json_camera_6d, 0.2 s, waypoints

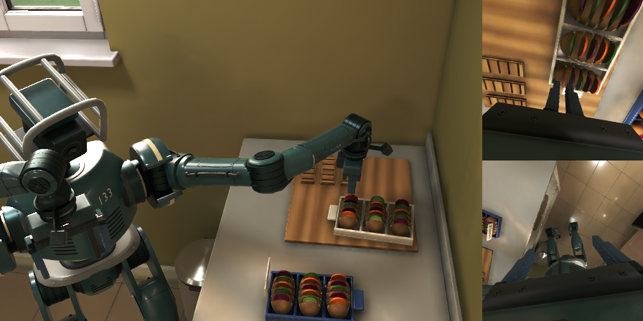R -312 184 1034, 7 79 62, -86 36 -36, 110. L 313 75 1545, 7 76 64, -26 63 -73, 12. Base. Camera 1136, -7 -79 -62
{"right": {"position": [-0.312, 0.184, 1.034], "rotation": [0.501, 0.506, -0.702, -0.863, 0.357, -0.359], "gripper": 0.110}, "left": {"position": [0.313, 0.075, 1.545], "rotation": [0.964, 0.114, -0.241, -0.257, 0.635, -0.728], "gripper": 0.012}, "base": [0.000, 0.000, 0.000]}

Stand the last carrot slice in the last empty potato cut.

{"right": {"position": [-0.312, 0.184, 1.034], "rotation": [0.501, 0.506, -0.702, -0.863, 0.357, -0.359], "gripper": 0.110}, "left": {"position": [0.314, 0.070, 1.541], "rotation": [0.964, 0.114, -0.241, -0.257, 0.634, -0.729], "gripper": 0.052}, "base": [0.000, 0.000, 0.000]}
